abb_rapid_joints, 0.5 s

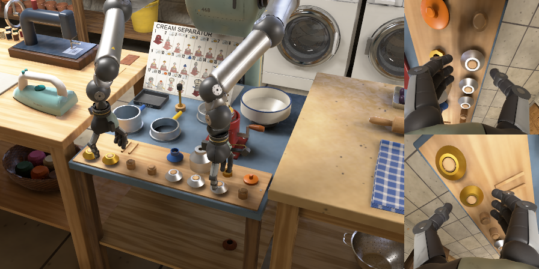R joints 92 10 -127 43 -65 28 -26, 688 -206 62, -2 0 -100, -91 42 2, 77, tips 0 -48 145, 23 45 146, 0 47 147, -23 46 146. L joints 91 9 -127 42 -66 28 -48, 688 204 61, -3 1 -100, 100 6 -3, 71, tips 0 45 144, 23 -43 147, 0 -44 146, -23 -43 146. Torso joints 682. Base. Camera 1735 573 1010, -76 -31 -58, -37 93 -1
T_ROB_R: MoveAbsJ [92.0,10.1,-127.3,43.5,-64.7,27.9,-26.1], vmax, fine, tool0;
T_ROB_R: g_MoveTo 76.6;
T_ROB_R: Set_thumb [0.0,-47.6,145.0];
T_ROB_R: Set_index [23.0,45.4,146.2];
T_ROB_R: Set_middle [0.0,46.7,146.8];
T_ROB_R: Set_ring [-23.0,45.8,146.5];
T_ROB_L: MoveAbsJ [91.4,8.9,-127.5,41.6,-65.6,28.4,-48.3], vmax, fine, tool0;
T_ROB_L: g_MoveTo 71.4;
T_ROB_L: Set_thumb [0.0,45.5,144.4];
T_ROB_L: Set_index [23.0,-43.4,146.6];
T_ROB_L: Set_middle [0.0,-43.6,146.3];
T_ROB_L: Set_ring [-23.0,-43.2,146.3];
Set_torso [682.1];
Set_base [0.0,0.0,0.0];

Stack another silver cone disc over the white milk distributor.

T_ROB_R: MoveAbsJ [91.8,9.9,-127.3,43.3,-64.6,27.9,-26.0], vmax, fine, tool0;
T_ROB_R: g_MoveTo 77.2;
T_ROB_R: Set_thumb [0.0,-47.9,145.0];
T_ROB_R: Set_index [23.0,45.7,146.2];
T_ROB_R: Set_middle [0.0,46.3,146.8];
T_ROB_R: Set_ring [-23.0,46.1,146.5];
T_ROB_L: MoveAbsJ [89.1,7.4,-128.8,38.2,-64.1,29.4,-48.9], vmax, fine, tool0;
T_ROB_L: g_MoveTo 70.8;
T_ROB_L: Set_thumb [0.0,45.7,144.4];
T_ROB_L: Set_index [23.0,-43.5,146.6];
T_ROB_L: Set_middle [0.0,-44.0,146.3];
T_ROB_L: Set_ring [-23.0,-43.6,146.3];
Set_base [0.1,0.1,0.0];
